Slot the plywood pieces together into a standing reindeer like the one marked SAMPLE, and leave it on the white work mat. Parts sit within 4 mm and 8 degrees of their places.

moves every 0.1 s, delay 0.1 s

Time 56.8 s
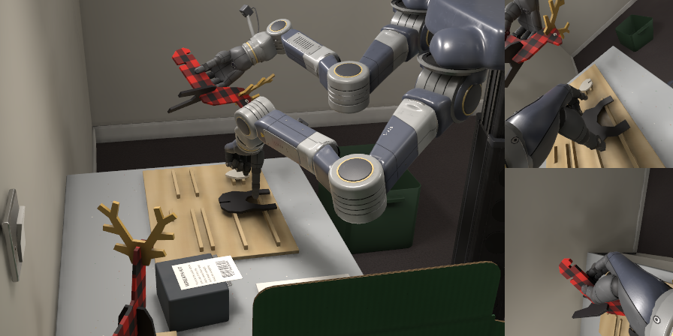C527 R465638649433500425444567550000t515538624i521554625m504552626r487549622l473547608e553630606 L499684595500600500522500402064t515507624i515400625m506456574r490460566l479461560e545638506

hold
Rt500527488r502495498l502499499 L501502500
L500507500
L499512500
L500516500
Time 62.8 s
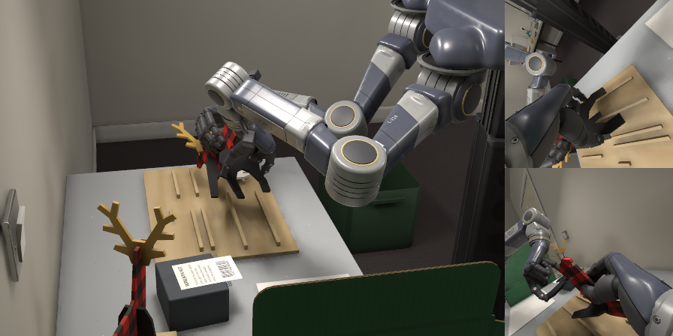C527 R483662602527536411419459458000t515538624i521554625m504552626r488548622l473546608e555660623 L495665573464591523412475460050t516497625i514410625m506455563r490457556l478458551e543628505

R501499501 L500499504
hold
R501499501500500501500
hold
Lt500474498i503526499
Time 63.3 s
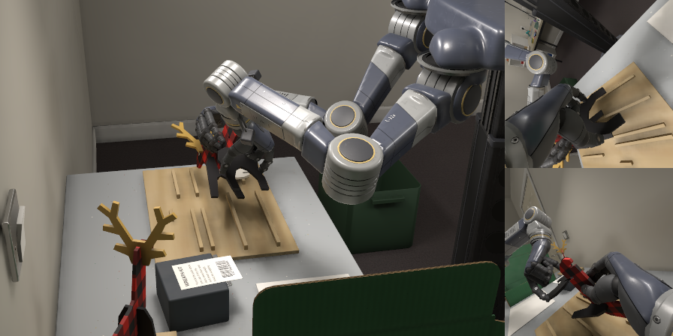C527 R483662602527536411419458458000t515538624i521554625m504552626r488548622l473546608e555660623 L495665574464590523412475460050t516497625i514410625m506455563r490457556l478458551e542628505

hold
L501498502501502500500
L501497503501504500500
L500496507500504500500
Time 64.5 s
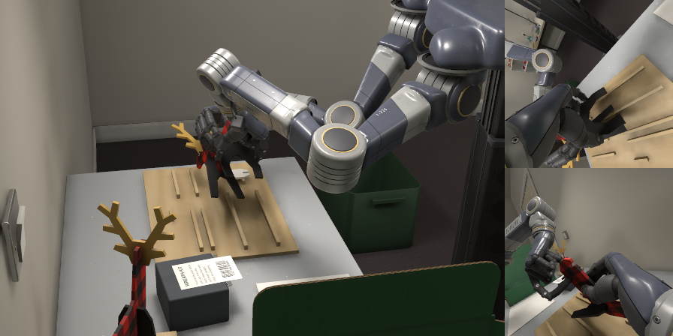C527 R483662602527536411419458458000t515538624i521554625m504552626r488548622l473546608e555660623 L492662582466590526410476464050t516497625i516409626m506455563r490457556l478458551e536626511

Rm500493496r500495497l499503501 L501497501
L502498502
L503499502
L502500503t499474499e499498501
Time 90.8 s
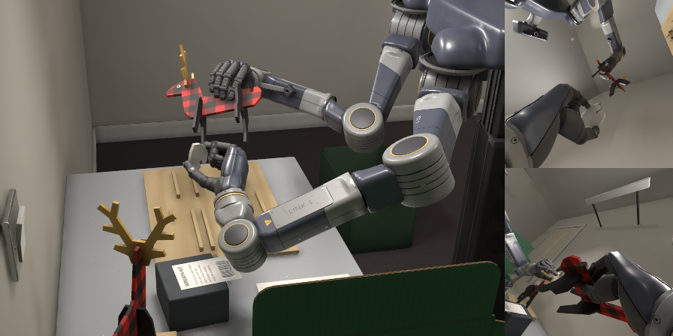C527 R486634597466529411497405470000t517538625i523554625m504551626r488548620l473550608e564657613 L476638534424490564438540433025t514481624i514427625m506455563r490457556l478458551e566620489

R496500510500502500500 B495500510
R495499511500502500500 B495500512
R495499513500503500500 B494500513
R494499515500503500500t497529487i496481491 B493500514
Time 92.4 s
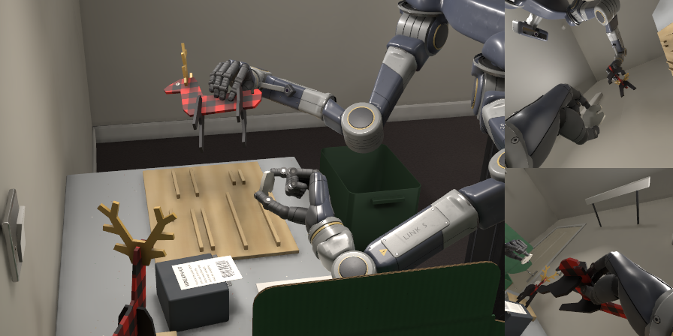C527 R486634597466529411497405470000t516536624i524552625m504551625r488548619l473550608e563656611 L509638507412490547453540421025t514481624i514427625m506455563r490457556l478458551e606620482

R488499523500505500500 B489500524
R489499523500505500500 B489500524
R489499524500505500500 B489500523
R489499523500505500500 B489500523
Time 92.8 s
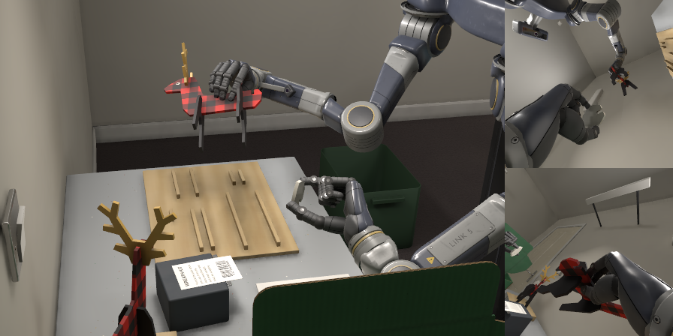C527 R486634597466529411497405470000t516536624i524552625m504551625r488548619l473550608e563655610 L522638499409490540459540418025t514481624i514427625m506455563r490457556l478458551e621620481

R490499523499504500500 B489500523
R490499522499504501500t497531486i496482491m500496498 B489500523
R490499522500505501500e488496507 B490500522
R490499521500505500500i497483491 B490499521
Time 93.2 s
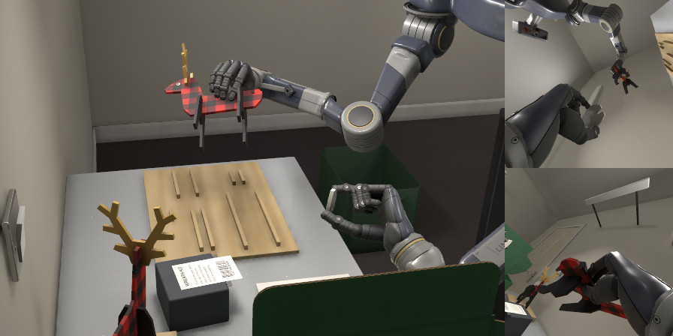C527 R487634597466529411497405470000t515537624i521553625m504551625r488547619l473550608e563654610 L537638491406490533466540415025t514481624i514427625m506455563r490457556l478458551e638620482

R490499520500504500500i501485493r500497498 B490499520
R490499520500504500500 B491500520
R492499519500504500500i499483492 B492501519
R492500517500503500500i496482491 B492500517
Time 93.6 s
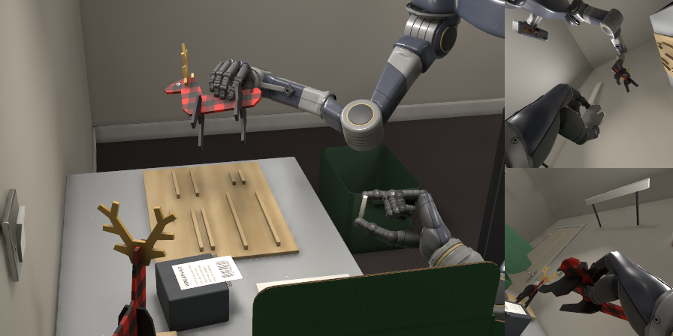C527 R486634597466529411497405470000t515537624i524553625m504551625r488549619l473550608e563654610 L549638487404490527472540413025t514481624i514427625m506455563r490457556l478458551e650620484

R492500516500503500500i498483492 B492500516
R493499516500503500500i502486494m501495498 B493500515
R494499514500503500500i501485493 B494500514
R494499513500503501500 B494500512
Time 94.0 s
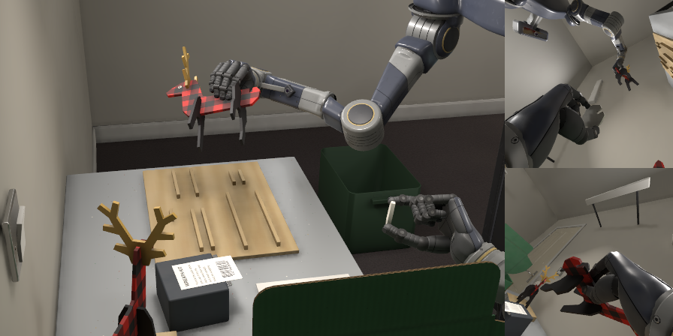C527 R486634597466529411497405470000t514538624i518554625m504551626r488547618l473550608e563654610 L557638484403490522475540412025t514481624i514427625m506455563r490457556l478458551e658620485

R495499511500502501500i499482492 B494500511
R496499510500502500500 B495500509
R497499508 B497500508
R497499507500501500500t500529487i503486494e496496501 B498500506
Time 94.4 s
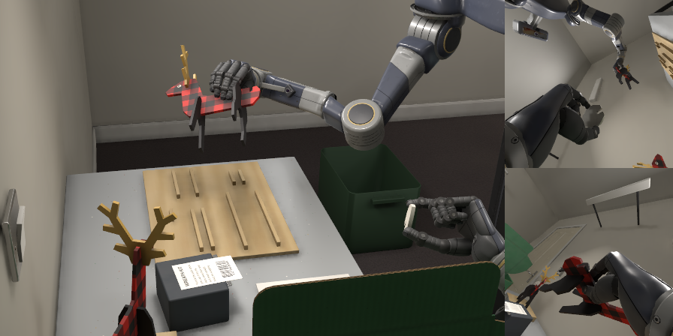C527 R487634597466529411497405470000t513538624i516555625m505552626r488547618l473550608e563654610 L565638482402490519479540411025t514481624i514427625m506455563r490457556l478458551e665620487

R498500506 Lt502484497 B498500505
R499500504
Rt500528487i502483493r501498499 B499500501
R501499502
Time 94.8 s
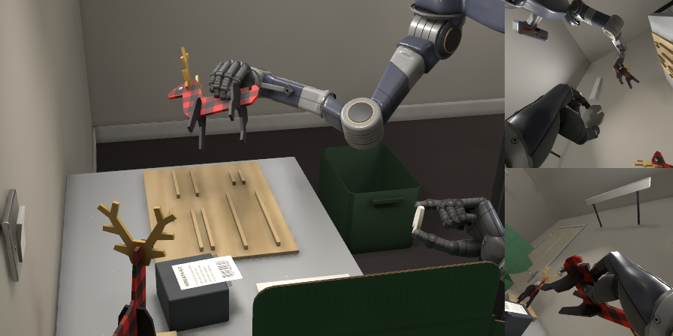C527 R486634597466529411497405470000t514538624i518555625m505552626r488547619l473550608e562653610 L567638481402490518480540411025t515481624i514427625m506455563r490457556l478458551e667620487

Ri500482492
Ri498481491
Rt500528487i499482492
Ri502484493
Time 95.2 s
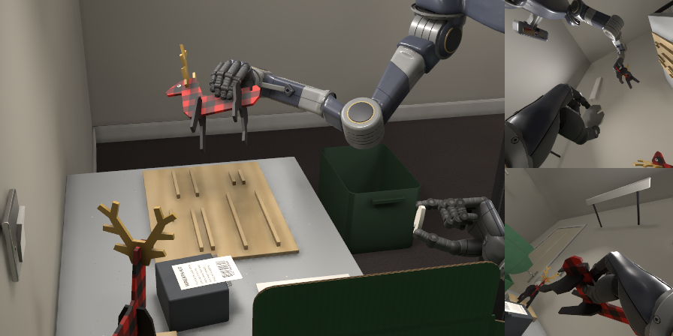C527 R487634597466529411497405470000t514538624i517555625m505552626r488548619l473550608e563653610 L567638481402490518480540411025t515481624i514427625m506455563r490457556l478458551e667620487

hold
hold
hold
hold
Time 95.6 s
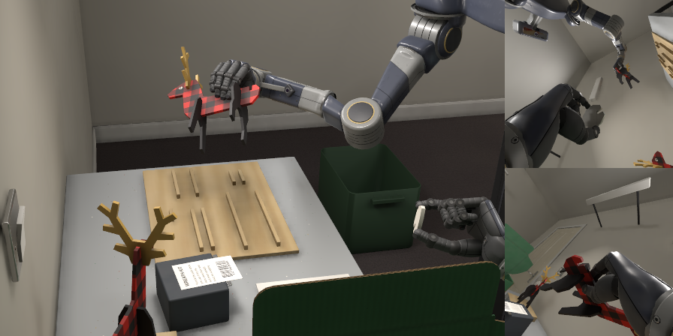C527 R487634597466529411497405470000t514538624i517555625m505552626r488548619l473550608e563653610 L567638481402490518480540411025t515481624i514427625m506455563r490457556l478458551e667620487

hold
R505502497499500501500 L499499504499499500500
R511505491497500501500m500493497r500499499 L498499506498498500500
R518510484495500502500 L497499509497497500500
R525514476494499503500 L495499512496496500500
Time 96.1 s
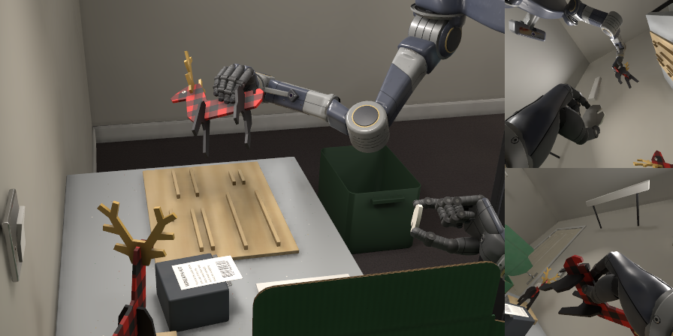C527 R491636592466525409499404474000t514538624i517555625m505552626r488548619l473550608e568655607 L566638483402491515482538409025t515481624i514427625m506455563r490457556l478458551e669619487

R531518469492499504500e538511483 L493499516494495500500
R536521464491499505500e543509482 L491500518493494500500
R537523462493498505500e543509487 L491500519493494500500
R536525461496498505500e539509492 L491499520493494499500
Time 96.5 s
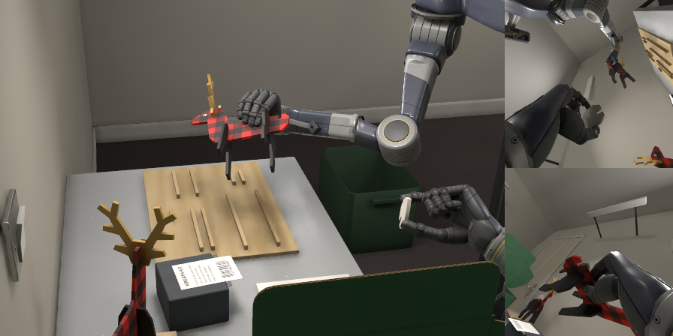C527 R504644579466513407505401484000t514538624i517555625m505552626r488548619l473550608e582659601 L562638489401492508490530405025t515481624i514427625m506455563r490457556l478458551e672617488

R534527461502496506500e533509497 L490499520493494499500
R532528462507495506500e527509501 L490500520493494500500
R529528462511494507500i502482492m500493496r500499500e522508504 L490500521492493500500
R527529462514494507500e518508505 L491500520492493499500
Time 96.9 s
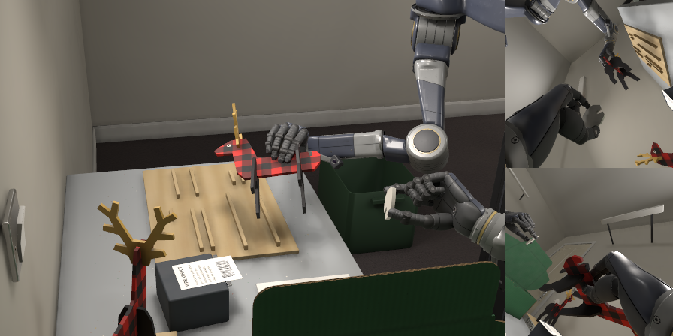C527 R520658558471517406516404477000t514538624i516555625m505552626r488548619l473550608e600664600 L557639498400493498501518402025t515481624i514427625m506455563r490457556l478458551e676614489

R524526467513494506500e514506504 L492499517494494500500
R521521473511495505500 L493499514495496500500
R515514481508497504500 L495500511496497500500
R509509489505498503500 L497500508498498500500
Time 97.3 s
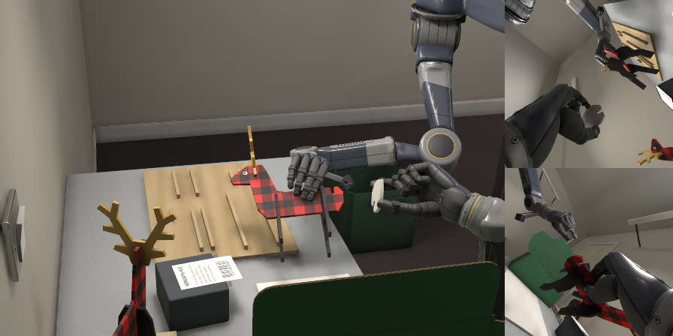C527 R529668546476530408525410464000t514538624i516555625m504552626r488548619l473550608e605666601 L554639503401493492508511401025t515481624i514427625m506455563r490457556l478458551e677614489

R504504496503499502500
hold
hold
hold
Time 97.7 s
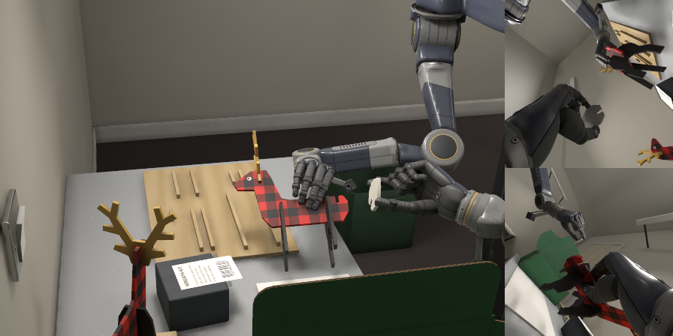C527 R530670544476533409527412461000t514538624i516555625m504552626r488548619l473550608e606667602 L553639504401493490509510401025t515481624i514427625m506455563r490457556l478458551e678614489

hold
L500499502
L500499503
hold
hold
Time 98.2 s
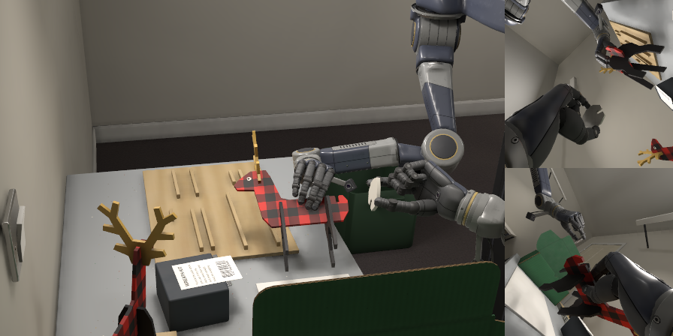C527 R530670544476533409527412461000t514538624i516555625m504552626r488548619l473550608e606667602 L553639504401493491509510401025t515481624i514427625m506455563r490457556l478458551e678614489

hold
R501501499502499501500i503481491
R502503496506498503500
R503505492510497505500
R503506489514497506500i498486494r501496498
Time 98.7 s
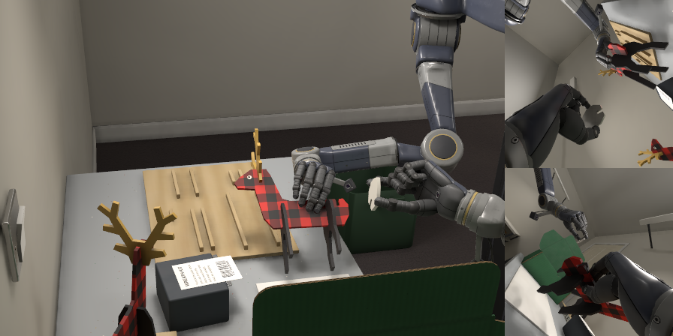C527 R531671543477537410529414458000t514538624i522554625m504552626r488550620l473550608e606667602 L553639504401493491509510401025t515481624i514427625m506455563r490457556l478458551e678615489

R503503487516497506500
R503499486516497505500
R503496485517499504500e497491491
R503493484517500503500t501528487i499484493
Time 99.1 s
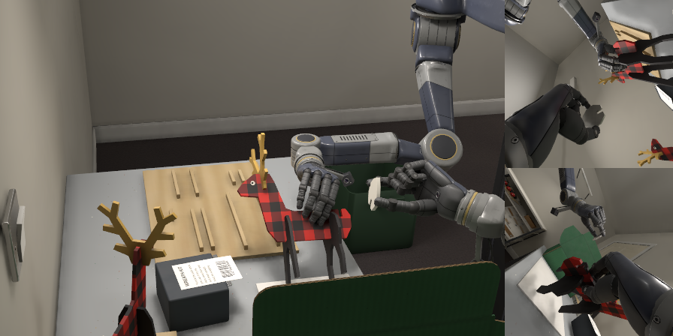C527 R532674537477555420538429441000t514538624i521554625m504552626r488550620l473550608e604667601 L553639504401493491509510401025t515481624i514427625m506455563r490457556l478458551e678615489

R503491483517500503500
R503492482517500503500
R503493482517500502500
R503495482517500502500 Lt500484497i503516496
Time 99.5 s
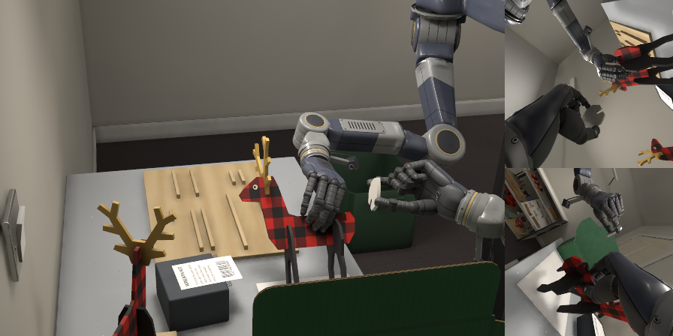C527 R533671529475573437541449424000t514538624i519555625m504552626r488549620l473550608e603662597 L553639504401493490509510401025t515481624i514427625m506455563r490457556l478458551e678615489

R503496482517500502500
R504497482516500503500
R503499482516500503500e493480488
R503500482516500502500
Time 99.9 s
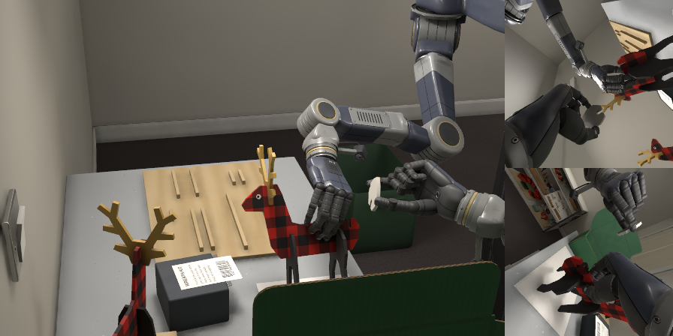C527 R534671520472588461543475413000t514538624i519555625m504552626r488549620l473550608e599653591 L553639504401493490509510401025t514481624i516428625m506455563r490457556l478458551e678615489

R503501483515500502500
R503503486514500503500
R502503491510500502500
R502502495506500501500 Lt502484497
